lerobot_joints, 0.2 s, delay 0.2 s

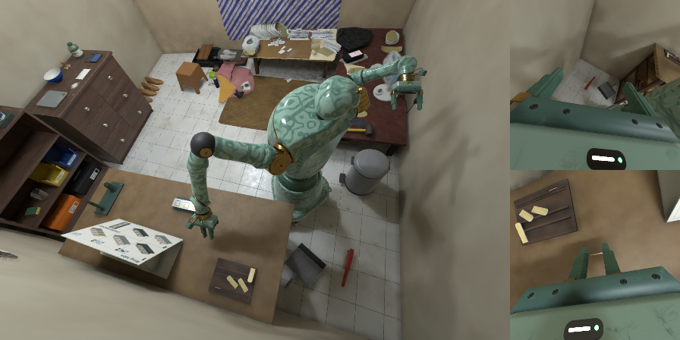R joints 38 143 -108 118 72 19 -132, 106 -666 87, 40 -38 -83, -78 -62 -10, 27. L joints -40 33 90 125 -83 106 -75, 250 449 221, 69 -58 -44, -59 -80 14, 110. Torso joints 230. Base. Camera 513 -500 1141, -45 18 -87, 59 79 -14
{"right_j1.pos": 38.3, "right_j2.pos": 143.2, "right_j3.pos": -108.0, "right_j4.pos": 118.5, "right_j5.pos": 71.6, "right_j6.pos": 18.7, "right_j7.pos": -131.6, "right_grip.pos": 24, "left_j1.pos": -40.5, "left_j2.pos": 32.6, "left_j3.pos": 90.1, "left_j4.pos": 125.3, "left_j5.pos": -83.3, "left_j6.pos": 105.6, "left_j7.pos": -74.8, "left_grip.pos": 100, "t1.pos": 230.2, "forward.pos": 0.0, "left.pos": 0.0, "turn_left.pos": 0.0}

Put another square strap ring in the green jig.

{"right_j1.pos": 36.9, "right_j2.pos": 143.2, "right_j3.pos": -117.9, "right_j4.pos": 115.4, "right_j5.pos": 61.7, "right_j6.pos": 31.8, "right_j7.pos": -132.0, "right_grip.pos": 20, "left_j1.pos": -40.5, "left_j2.pos": 32.6, "left_j3.pos": 90.2, "left_j4.pos": 125.3, "left_j5.pos": -83.2, "left_j6.pos": 105.7, "left_j7.pos": -74.8, "left_grip.pos": 100, "t1.pos": 229.8, "forward.pos": -0.1, "left.pos": 0.0, "turn_left.pos": 0.0}
